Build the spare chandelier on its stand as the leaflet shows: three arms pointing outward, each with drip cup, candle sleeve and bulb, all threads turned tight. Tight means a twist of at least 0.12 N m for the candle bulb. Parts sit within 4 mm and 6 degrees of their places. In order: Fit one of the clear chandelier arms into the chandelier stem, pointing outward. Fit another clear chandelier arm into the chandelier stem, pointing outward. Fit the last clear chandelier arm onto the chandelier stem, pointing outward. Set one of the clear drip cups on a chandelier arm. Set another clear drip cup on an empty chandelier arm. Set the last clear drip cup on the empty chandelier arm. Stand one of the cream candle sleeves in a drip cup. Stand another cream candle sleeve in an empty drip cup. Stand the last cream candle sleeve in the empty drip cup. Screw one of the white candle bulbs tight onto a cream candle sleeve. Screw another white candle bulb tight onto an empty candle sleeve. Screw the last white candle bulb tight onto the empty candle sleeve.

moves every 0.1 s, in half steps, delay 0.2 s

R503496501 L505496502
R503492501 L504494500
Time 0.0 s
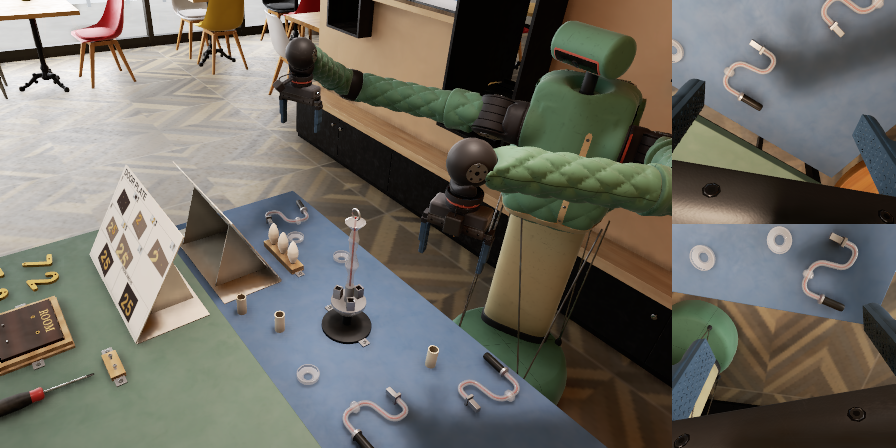C533 R480652619500600500415500552110e526651724 L564653458500600500586500448110e690614470

R504486500e494486492 L503488501e479500507
R504478500e495476493 L503478501e479488507
R505468502e495464493 L505468502e479478507
R505460502e495458493 L505462502e479474507
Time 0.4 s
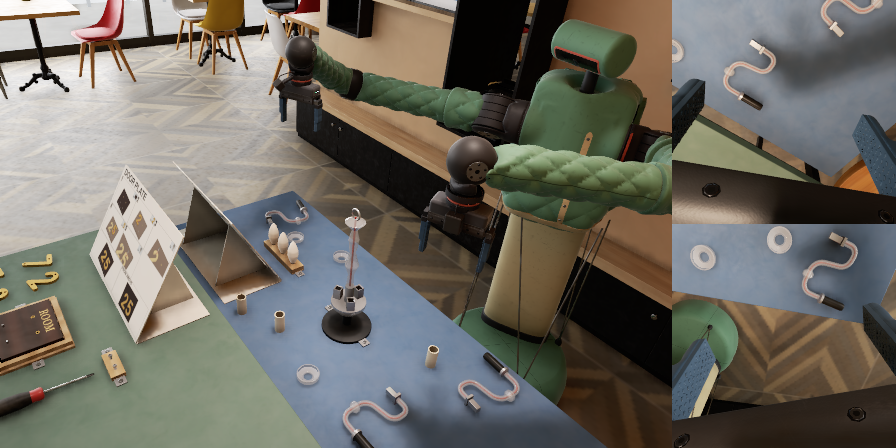C533 R480651619500600500415500552110e526651723 L563652458500600500586500448110e690613470

R504452500e494450492 L504452500e477464508
R503446501e493446490 L503446501e478460510
R503438501e493446488 L503438501e476458510
R503444501e493448490 L503446501e478460510
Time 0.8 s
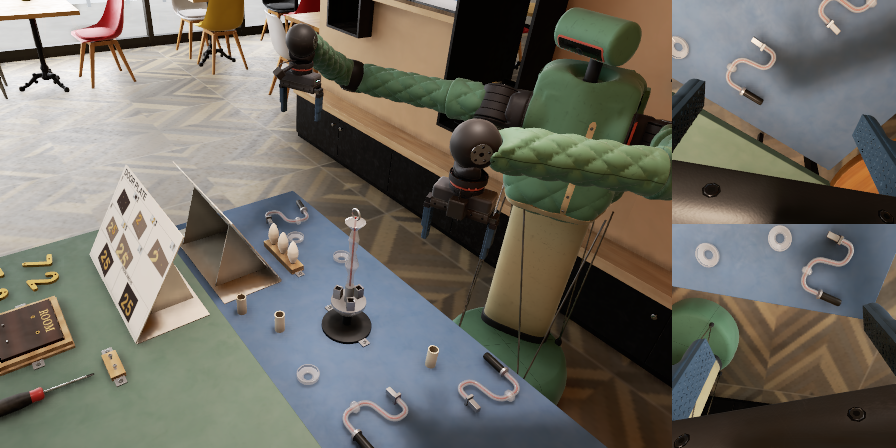C533 R480642619500600500415500552110e526643724 L564642458500600500586500448110e690605470

R504450500e494448492 L504450500e478462510
R504458500e494456492 L505458502e479470507
R504456500e493456490 L505456502e479468507
R504452500e494452492 L503456501e477466508
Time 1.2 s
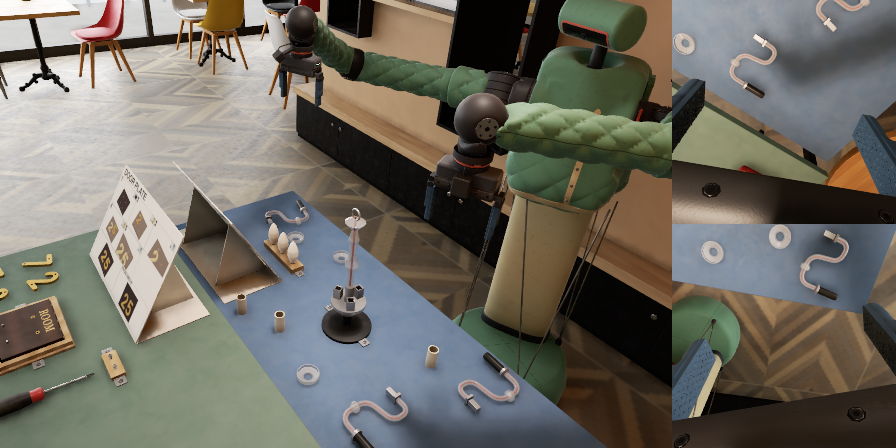C533 R480631619500600500415500552110e526632723 L564631458500600500585500448110e690594470

R504452500e494450492 L503452501e477464508
R503452501e494450492 L504452500e477464508
R503452501e494448492 L505452502e477462508
R504452500e494448492 L505454502e477464508
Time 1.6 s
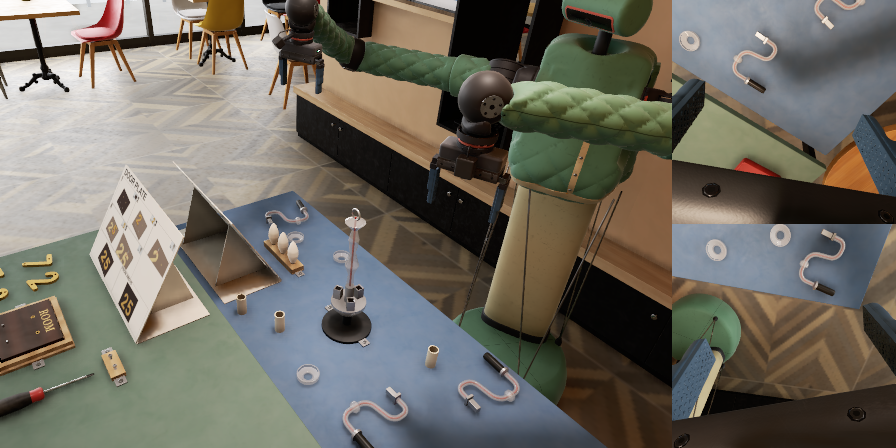C533 R480621619500600500415500552110e526623723 L563622458500600500586500448110e690585470

R505452502e494450492 L503454501e475466509
R504448500e494448492 L503450501e476462510
R504454500e494450492 L505454502e476466510
R504462500e494458492 L504460500e477474508
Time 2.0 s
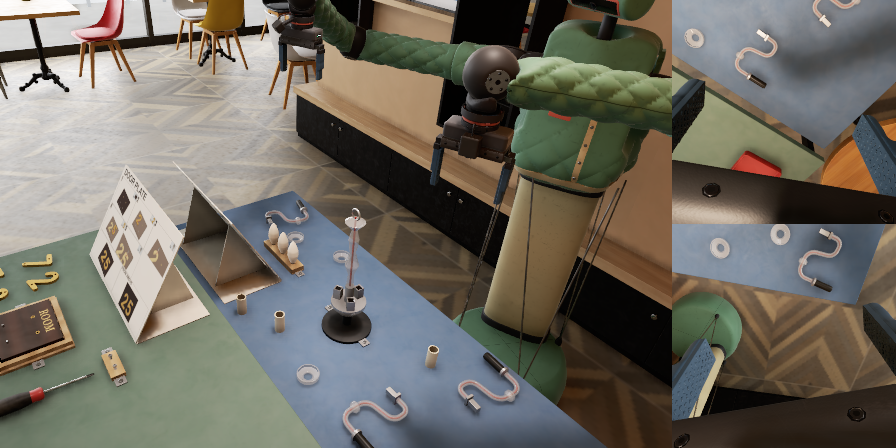C533 R480611619500600500415500552110e526613723 L563612458500600500586500448110e690575470

R503460501e493460490 L504460500e475472509
R503456501e493456490 L503460501e475468509
R505458502e494454492 L505458502e477468508
R505452502e494450492 L505454502e475468509
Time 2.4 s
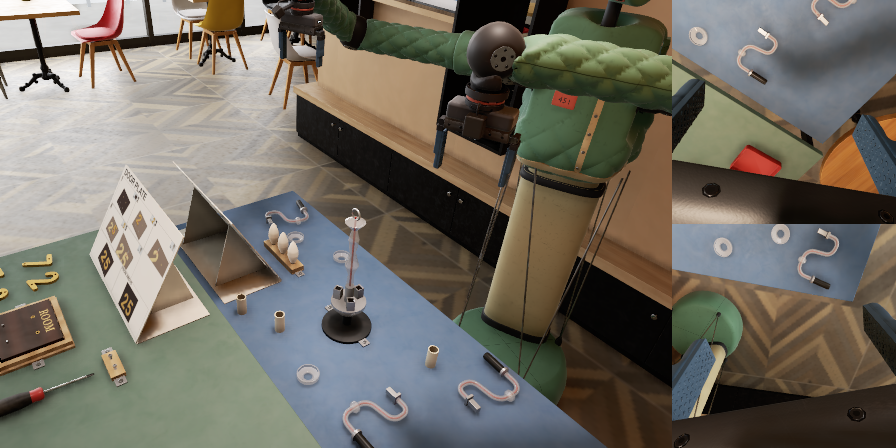C533 R480604619500600500415500552110e526604723 L564604458500600500586500448110e690566470

R504452500e493450490 L505452502e475466509
R504458500e494452492 L504460500e475468509
R504466500e496454495 L504468500e475472507
R504478500e495466493 L503476501e475484509
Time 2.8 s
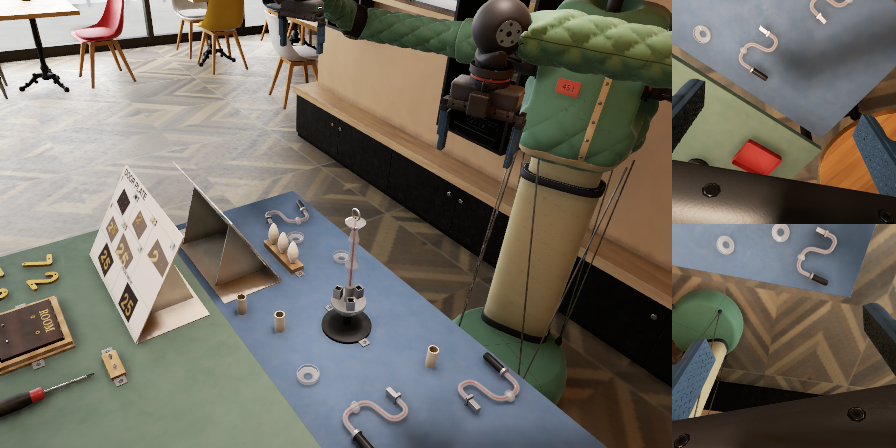C533 R480594619500600500415500552110e526595723 L564594458500600500586500448110e690557470

R503484501e494482492 L503486501e476494510
Le476504510
hold
hold
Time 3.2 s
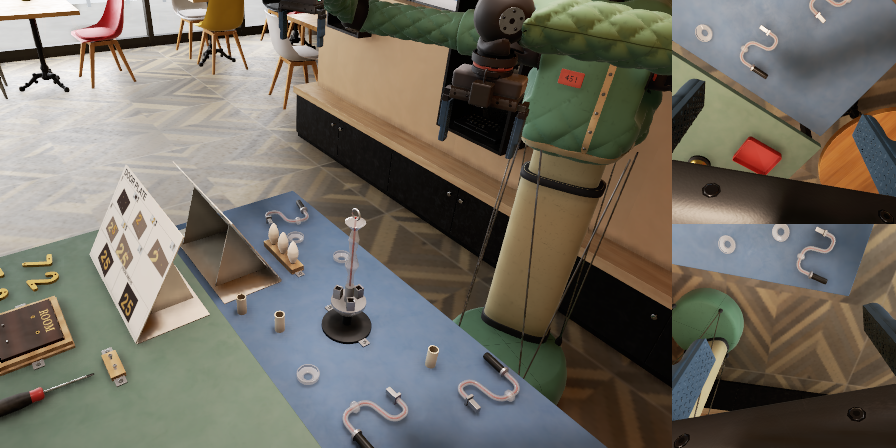C533 R480590619500600500415500552110e526589724 L564590458500600500586500448110e690551470

hold
hold
B501499500
R505496502 B503495499
B507490498
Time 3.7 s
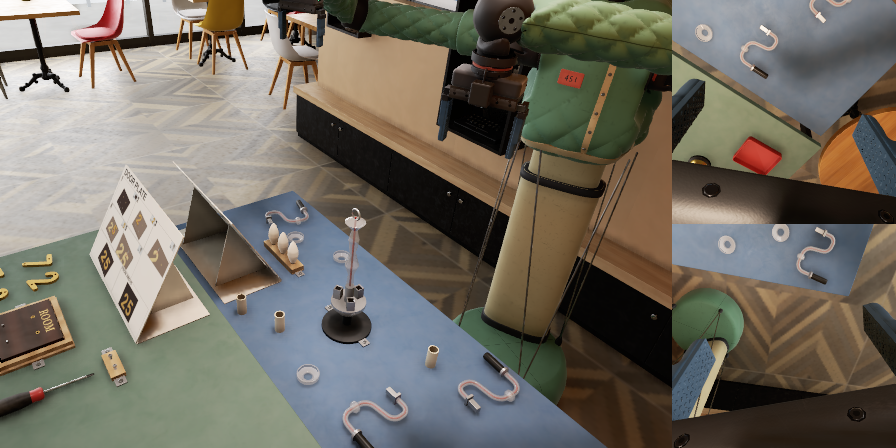C533 R480590618500600500415500552110e526589724 L563590458500600500586500448110e690551470

B511485497
B514479496
B518474496
B521471495
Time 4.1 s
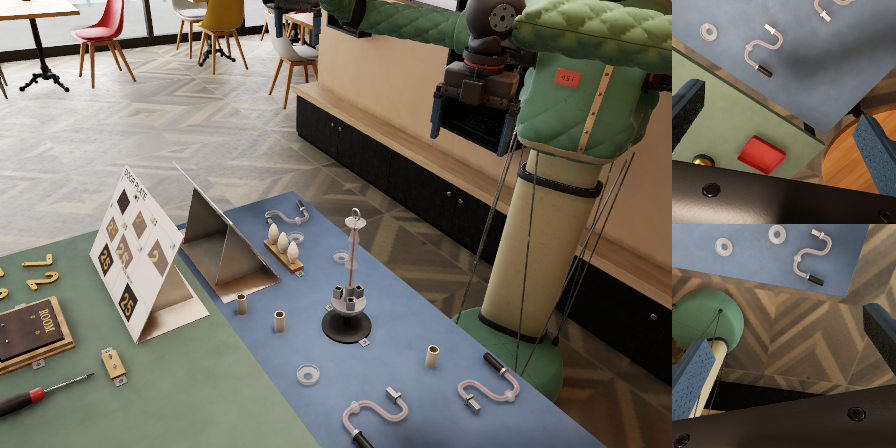C533 R476590620500600500415500552110e522589724 L558590458500600500585500448110e683551470

B523467493
B525464493
B527462493
B527460493
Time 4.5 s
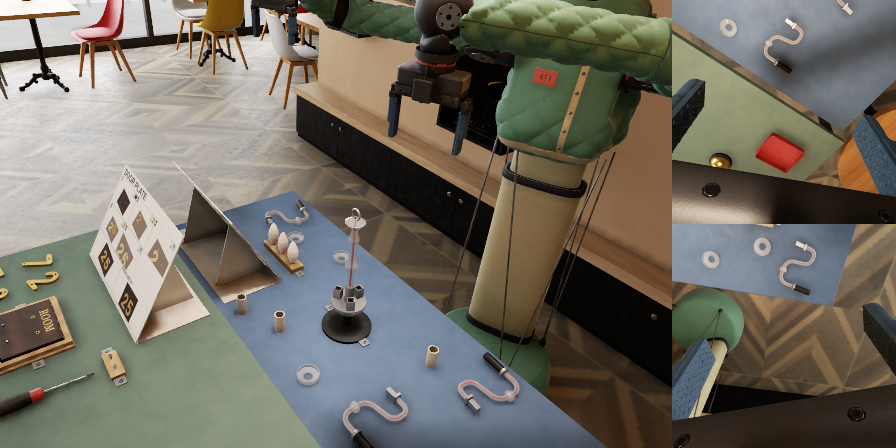C533 R461591622500600500416500554110e507589727 L541590459500600500584500446110e665551469

B528459492
B529458492
B528460493
B527462493
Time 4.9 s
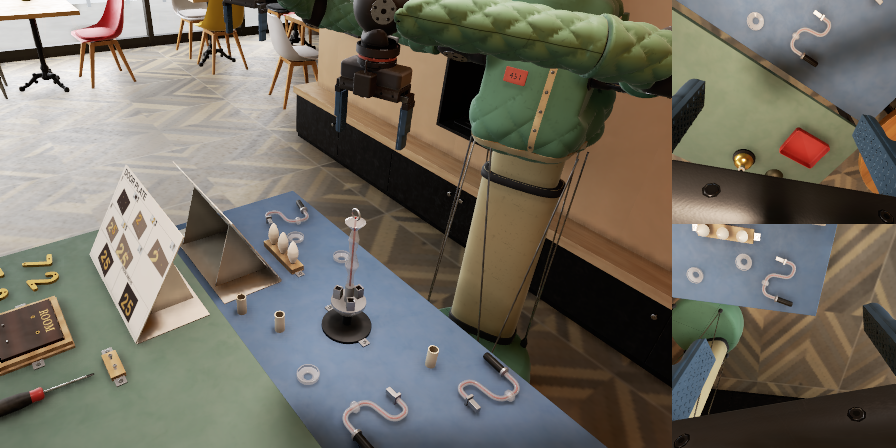C533 R438590627500600500417500556110e488589730 L514590462500600500583500444110e641551469

B525464493
B523467494
B520470494
B518474495
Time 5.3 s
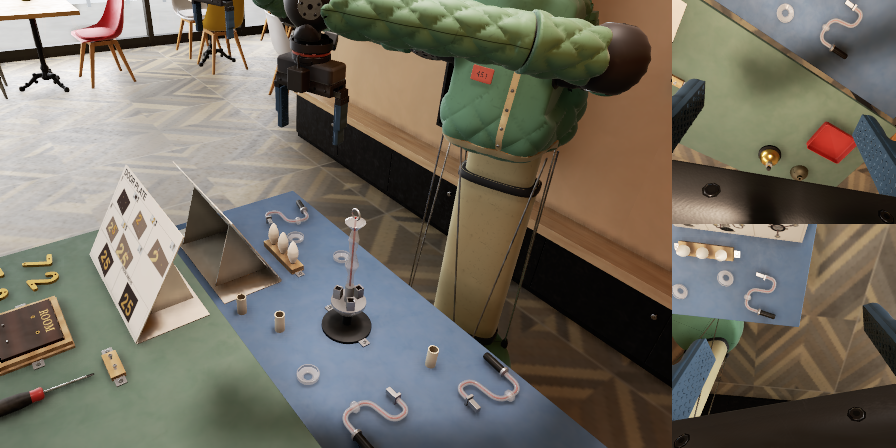C533 R418591631500600500418500557110e470589733 L491591465501600500582500443110e617551469

B515479496
B511484497
B508488498
B504494499
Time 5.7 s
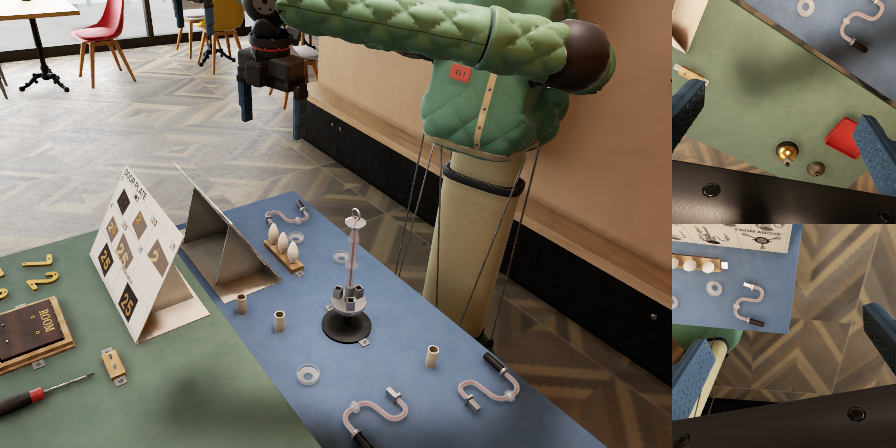C533 R403590635500600500419500559110e457589736 L473590468500600500581500441110e601551469

hold
hold
hold
hold
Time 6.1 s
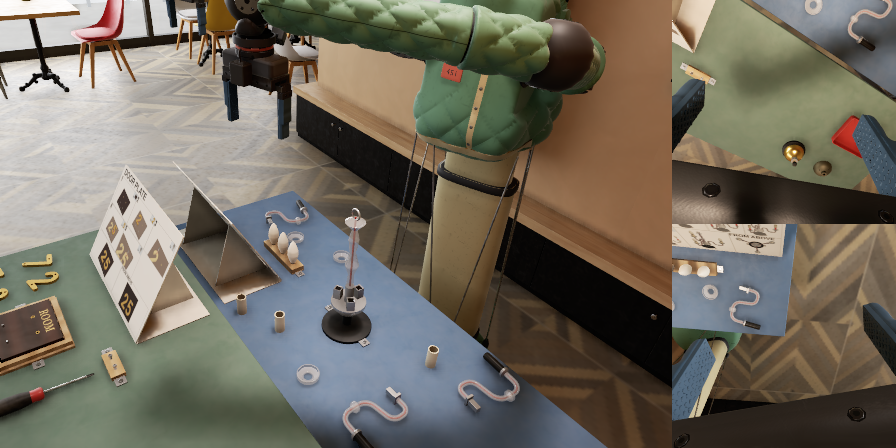C533 R399590636500600500419500559110e454589737 L468590468500600500581500441110e597551469

hold
hold
L503498501
hold
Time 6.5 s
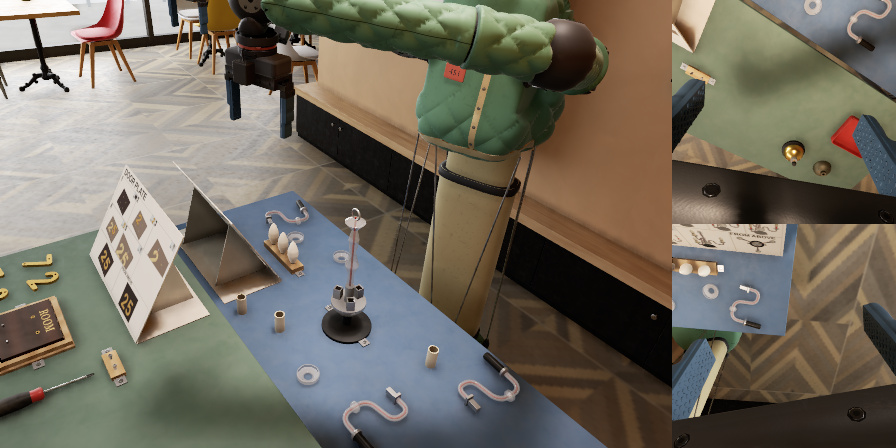C533 R399590636500600500419500559110e454589737 L469590468500600500581500441110e595551470

hold
R517516504500502500500 L516516497
R524542505502504499500 L525540493
R534566507504512498500e510530509 L535562489502498499500
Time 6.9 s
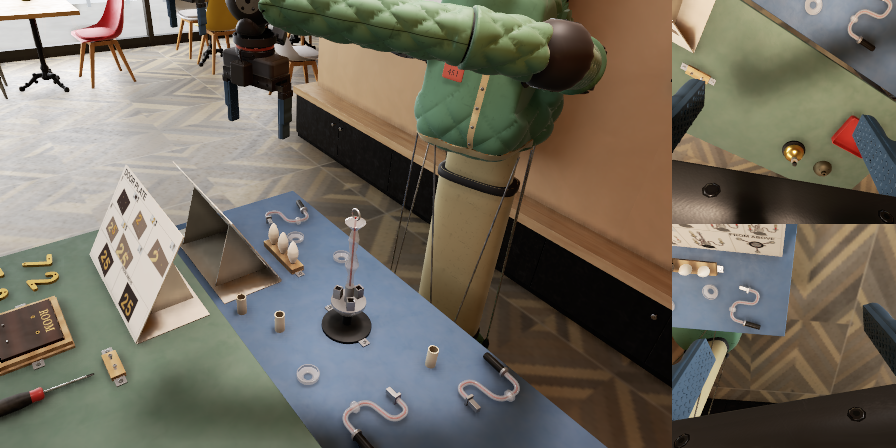C533 R399590636500600500419500559110e454589737 L468590468500600500581500441110e596551469

R541582508505520496500e510542509 L542578486504492498500
R543586509508528492500e510534509 L546588484505484496500
R545584509509534490500 L549592483508478494500
R545582509507534491500 L550590485513474494500
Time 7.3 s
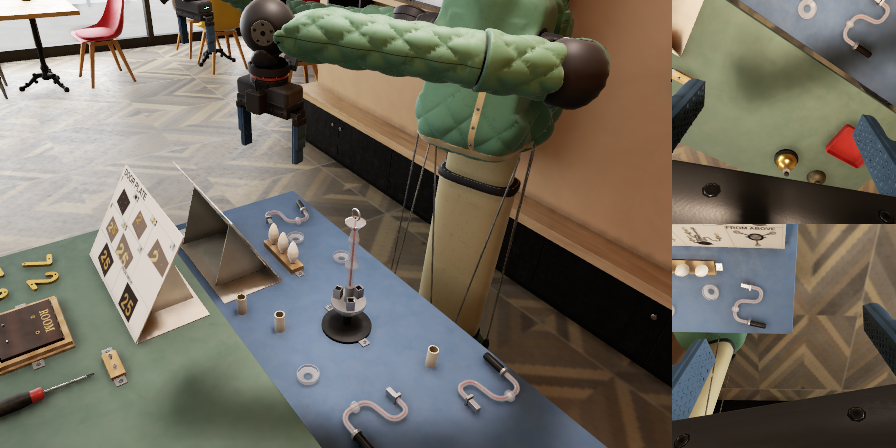C533 R405604637502600503425500566110e458597741 L475604466501600501582500443110e602558464

R543580509507534491500 L551590487513470494500
R545580509506536489500 L552590488513468494500e521556484
R545580509506536489460 L551590487515468495460
R545582509506536489460 L550590485515468495460
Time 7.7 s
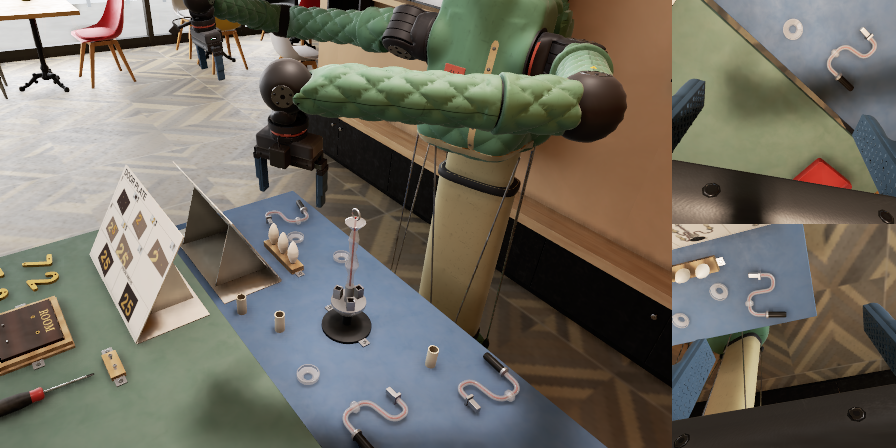C533 R414624639510599507445500583110e462603745 L485624462504599509592500460110e611570458

R544582505503536488460 L548594486516470497460
R544580505503536488460e511526504 L546590486514470498460
R544578505503534488460e513536505 L546588486514470498464
R544580505501534487464 L546590486515468500500
